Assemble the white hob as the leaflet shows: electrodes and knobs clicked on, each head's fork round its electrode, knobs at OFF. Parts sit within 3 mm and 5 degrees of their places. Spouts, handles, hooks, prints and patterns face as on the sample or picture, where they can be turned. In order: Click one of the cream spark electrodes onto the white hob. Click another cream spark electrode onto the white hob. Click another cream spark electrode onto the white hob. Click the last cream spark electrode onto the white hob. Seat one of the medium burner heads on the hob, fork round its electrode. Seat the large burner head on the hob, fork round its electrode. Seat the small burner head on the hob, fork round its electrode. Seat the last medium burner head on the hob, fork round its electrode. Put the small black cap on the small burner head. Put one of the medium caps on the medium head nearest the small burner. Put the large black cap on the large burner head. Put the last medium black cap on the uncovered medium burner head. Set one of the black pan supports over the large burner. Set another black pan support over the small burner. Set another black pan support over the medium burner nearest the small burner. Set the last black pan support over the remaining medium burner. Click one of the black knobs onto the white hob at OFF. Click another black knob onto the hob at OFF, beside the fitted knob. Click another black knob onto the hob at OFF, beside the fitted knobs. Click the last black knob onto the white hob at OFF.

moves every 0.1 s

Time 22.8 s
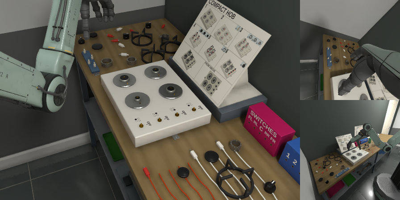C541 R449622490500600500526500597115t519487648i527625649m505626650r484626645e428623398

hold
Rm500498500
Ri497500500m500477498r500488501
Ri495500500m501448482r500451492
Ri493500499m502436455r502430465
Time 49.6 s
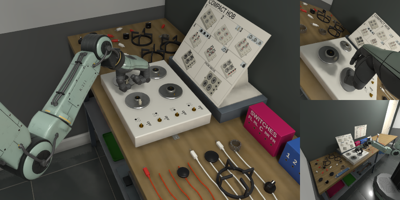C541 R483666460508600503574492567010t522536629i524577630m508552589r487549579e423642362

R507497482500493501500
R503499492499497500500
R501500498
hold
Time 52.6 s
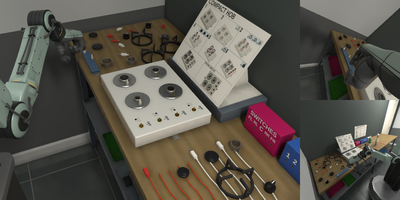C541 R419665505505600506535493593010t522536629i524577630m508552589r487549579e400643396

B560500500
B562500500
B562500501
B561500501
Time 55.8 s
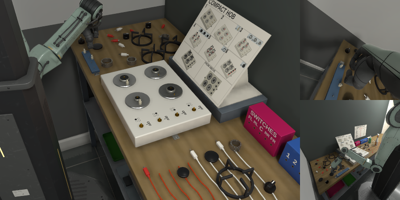C541 R429675548500600503473498596010t522536629i524577630m508552589r487549579e392646455

R516507475498488500500
R510505484498492500500
R505502493498496500500
hold
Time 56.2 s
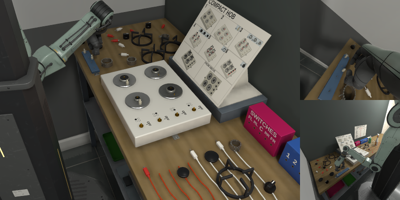C541 R435677538500600501458499591010t522536629i524577630m508552589r487549579e394646455

R500500500
hold
hold
hold
R498501498
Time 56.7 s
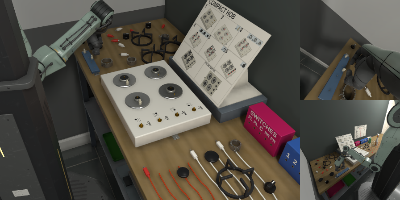C541 R435677538500600500458500591010t522536629i524577630m508552589r487549579e394646455

R496504497
R496510497
R497514498
R499513499
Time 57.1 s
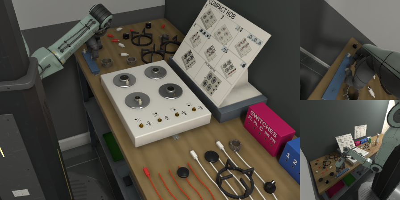C541 R434681537500600500458500591010t522536629i524577630m508552589r487549579e392646453

R500509500
hold
hold
hold
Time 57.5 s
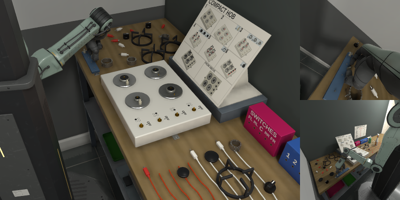C541 R433684537500600500458500591010t522536629i524577630m508552589r487549579e392646453

R500500500t500504500i500497500
Rt500505500i500495500
Ri500495500
Ri500495500
Ri501495500
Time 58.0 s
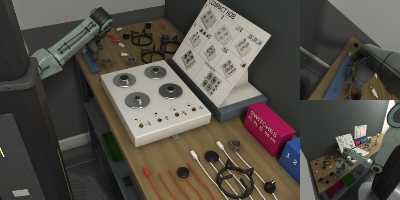C541 R433684537500600500458500591003t522540629i524572631m508552589r487549579e392646453

Rt500501500i501495500
Rt500503500i501495500
Rt500504500i500495500
Rt500505500i500496500
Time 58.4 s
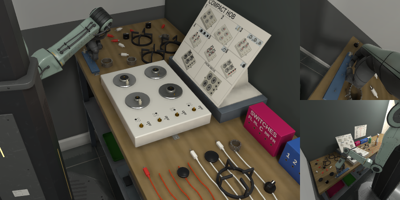C541 R433684537500600500458500591000t522542629i525566631m508552589r487549579e392646453

Rt500500499i500499499
Rt501503498i501497498m500500498r500500498
Ri501496497m500500496r500500496
Rt501504498
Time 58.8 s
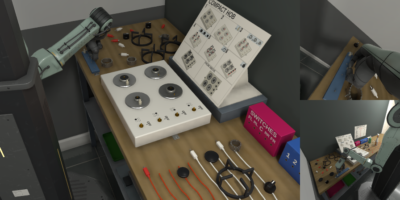C541 R433684537500600500458500591000t522542629i525565631m508552587r487549577e392646453

Rm500500496r500500497
Rm500500496r500500497
Rm500500496r500500497
Rm500500496r500501497
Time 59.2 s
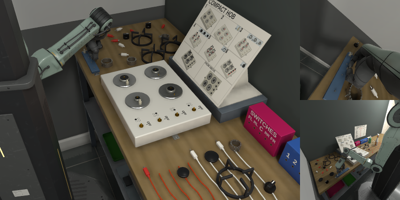C541 R433684537500600500458500591000t522543629i525565631m508552582r487549573e392646453

hold
R500499500m500501497r500501497
R500496500
R500492500
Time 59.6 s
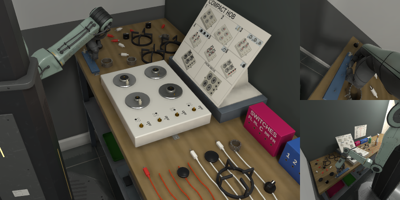C541 R433683537500600500458500591000t522542629i525565631m508553579r487550570e392646453

R501489499
R502487498500501500500
R507486494499504500500
R515487486499508500500
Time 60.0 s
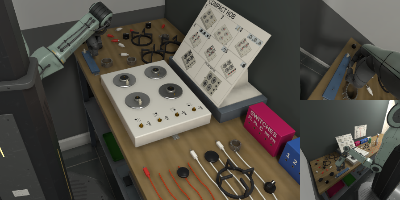C541 R435677535500600500460500592000t522542629i525565631m508553578r487550570e392646453

R524488478500512500500
R532489472501515500500
R537490469500517500500
R538491467500518500500
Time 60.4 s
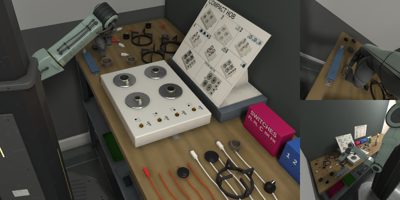C541 R448672524500600501481499598000t522542629i525565631m508553578r487550569e392646451

R538491467500518500500
R538491467499518499500
R538491466499518499500
R538492466499518499500
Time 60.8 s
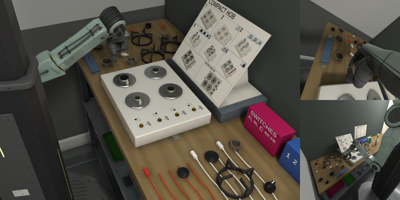C541 R462669510500600501505499600000t522543629i525565631m508553578r487550569e393646450

R538493467499519499500
R539495467500519499500
R539497467500518499500
R538498467499518499500
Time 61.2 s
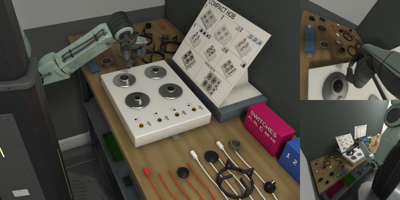C541 R481666493500600502536498593000t522543629i525565631m508553578r487550569e398645449

R538499467499518500500
R539499467500518499500
R539500466500519499500
R538500466500519499500
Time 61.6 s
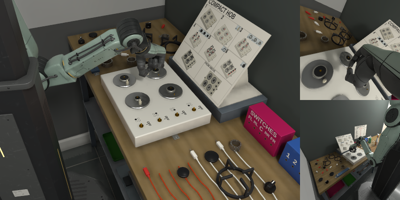C541 R498666478501600503561498579000t522543629i525565631m508553578r487550569e405644447

R538501467499518499500
R538503468499518499500
R535505471500517499500
R529506475500514499500
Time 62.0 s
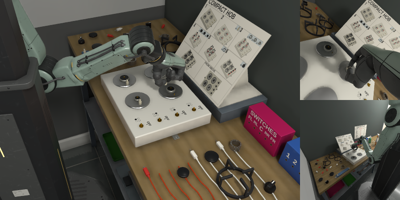C541 R514667464501600503580497560000t522543629i525565631m508553578r487550569e413643445

R520505482499510499500
R511503491499505499500
R504502497499502499500
hold
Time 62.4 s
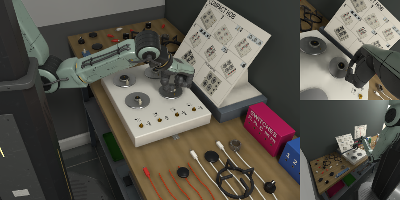C541 R520668459502600502585497552000t522543629i525565631m508553578r487550569e415642444

R500500500
hold
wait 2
R501502500
R501505500500501499500
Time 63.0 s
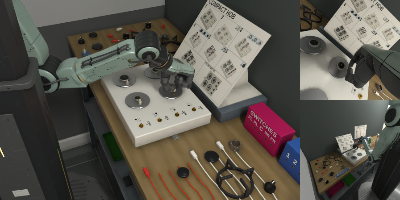C541 R520669458502600502585497552000t522543629i525565631m508553578r487550569e415642444

R501508499
R500510499501500500500
R500508500
R500505500
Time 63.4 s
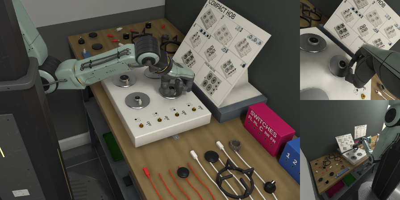C541 R520673458503600502586496551000t522542629i525565631m508553578r487550569e414642444

R500503500
R500502500
hold
hold
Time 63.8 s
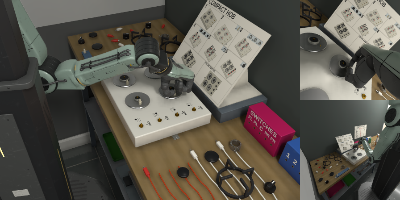C541 R520673458503600502586496551000t522542629i525565631m508553578r487550569e413642444

R500504500
R500506500
R500508500
R500512500
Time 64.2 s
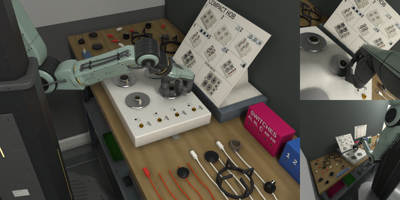C541 R521674458504600503586496551000t522542628i525565630m508553578r487550569e413642444

R500514500
R500515500
R500515500
hold
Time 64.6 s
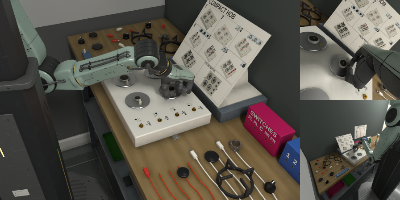C541 R521674458504600503586495551000t522541627i525565628m508553578r487550569e413642444

R499509500
R499504500499500501500
R499500500
R499498500
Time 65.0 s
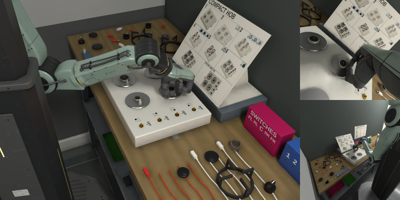C541 R520674458503600502586496551000t522541628i525565629m508553578r487550569e413643444

R500497500
R500496500
hold
hold
Rr500501500
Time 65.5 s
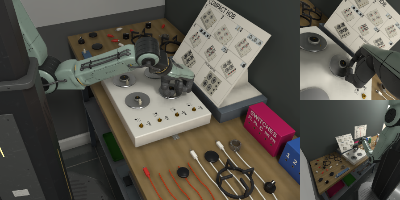C541 R520673458503600502586496551000t522542629i525565631m508553578r487550569e413642444

Rt500501499i500499499r500501500
Rt500499500i500501500r500499500
Rr500499500
Rt500499500i500502500
Rt500499500
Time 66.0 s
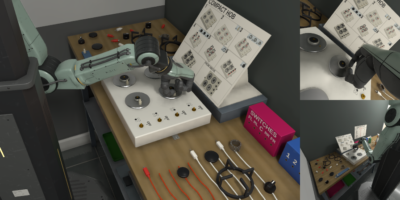C541 R520672458503600502586496551000t522541629i525566631m508553578r487550569e414642444

Rt500497500i499504500
Rt500494500i499508500m500499503r500499503
Rt500496500m500499507r500499506
Rt500499500m500499508r500499507
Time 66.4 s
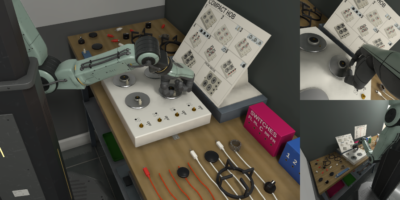C541 R520672458503600502586496551006t522537629i524572631m508553580r487549571e414642444

Rm500500507r500500506
Rm499500505r500500504
hold
hold
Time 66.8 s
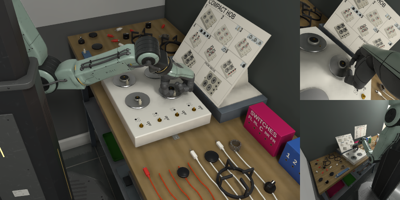C541 R520673458503600502586496551007t522537629i524575631m508552589r487549579e414642444

R500499500t500499500i499502500r500500501
R500496500t500498500
R500489500
R499482500
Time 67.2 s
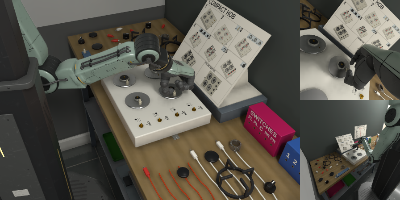C541 R520670458503600502586496551009t522536629i523577631m507552589r487548580e414642444

R497476502
R494474505
R486478513500501500500
R477485522500502501500
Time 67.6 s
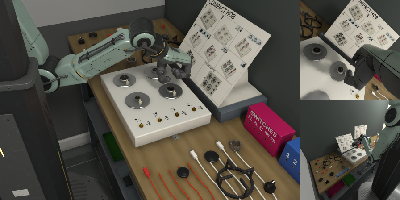C541 R516659462504600502586496550010t522535629i523577631m507552589r487549580e415642445

R468493528500503501500
R463498532500503501500
R461500534500503501500
R461500535500503500500
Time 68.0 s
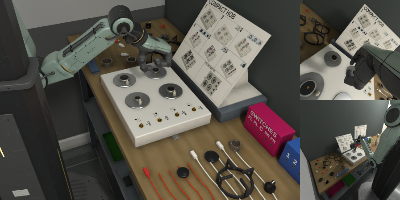C541 R500658477503600501589497546010t522535629i523577631m507552589r487549580e402645448

R462502534500503500500
R462503534500502501500
R461505534500502501500
R462507533500503501500
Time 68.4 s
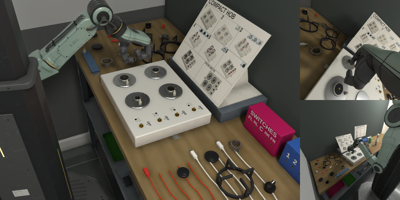C541 R482660492503600500591497542010t522535629i523577631m507552589r487549580e388646448

R463509533501503501500
R464509533501503501500
R464509531
R465509531500502501500
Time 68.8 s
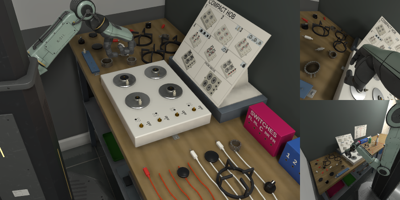C541 R466664507502600500593498538010t522535629i523577631m507552589r487549580e380646443

R466509531500503501500
R466509530501503501500
R465509530501502501500
R465509532500502502500
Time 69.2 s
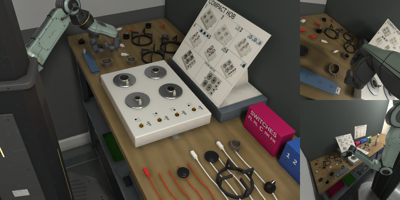C541 R451668521502600500594498534010t522535629i523577631m507552589r487549580e381646440

R464509533500503502500
R463511533500503501500
R463512533500502501500
R464513533501502501500
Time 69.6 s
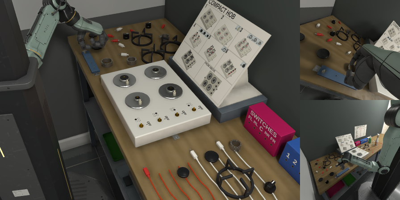C541 R435672536501600500596499529010t522535629i523577631m507552589r487549580e385646445

R467513529501503501500
R472512524500502502500
R480508518500501502500
R490504509
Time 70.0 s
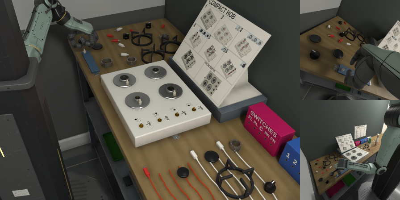C541 R424677545501600500597500526010t522535629i523577631m507552589r487549580e386646452

R497501503
R499501501
hold
R500500500500500500500
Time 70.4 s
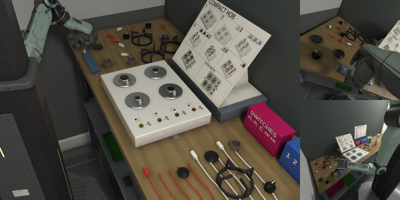C541 R423677546500600500596500526010t522535629i523577631m507552589r487549580e386646452

hold
hold
R499501502
R499504504
R500510504
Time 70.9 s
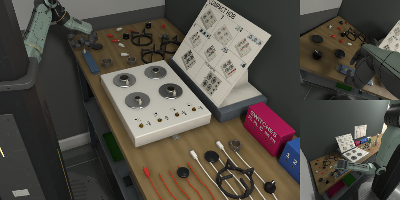C541 R423678547500600500597500526010t522535629i523577631m507552589r487549580e386646453

R500514502
R500513500
R500508500
R500504500
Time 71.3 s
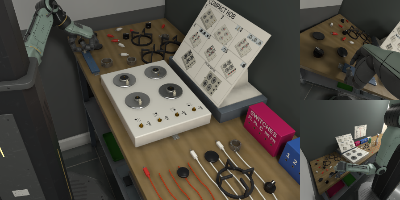C541 R423683548500600500597500526010t522535629i523577631m507552589r487549580e386646452

hold
hold
hold
Rt501504500i501496500
Rt501505500i501495500
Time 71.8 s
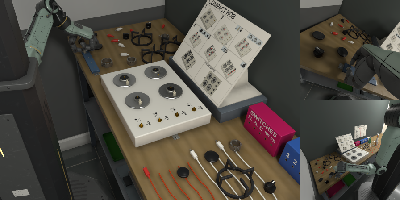C541 R423684548500600500597500526007t522537629i524575631m507552589r487549580e386646452

Ri500495500
Rt500502500i500494500
Ri501494500
Rt500501500i501494500
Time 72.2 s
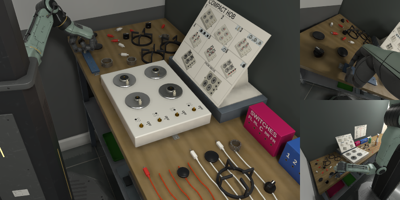C541 R423684548500600500597500526000t523541629i525568631m507552589r487549580e386646452

Rt500503500i501494500
Rt499504500
Rt499505499i500497499
Rt500501499
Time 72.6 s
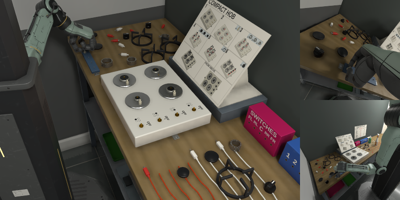C541 R423683548500600500596500526000t522543629i525565632m507552589r487549580e386646452

Rt501503498i501495497m501500497r500500497
Rm501500496r500500496
Rt501505498i501495497
Rm500500496r500500497
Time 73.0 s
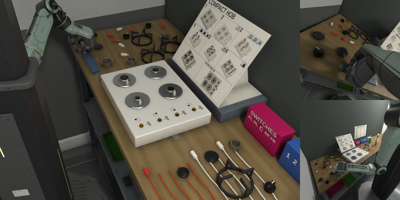C541 R423684548500600500597500526000t522542629i525565631m508552585r487549576e386646452

Rm500500496r500500497
Rm500500496r500500497
Rm500500496r500501497
hold
